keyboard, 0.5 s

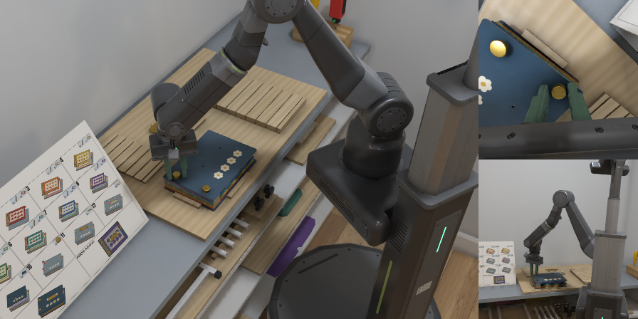R -164 1087 1080, 1 100 0, -98 1 -21, 26. Base. Camera 1961, 0 69 72, 100 1 0

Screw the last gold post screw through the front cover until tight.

> q64
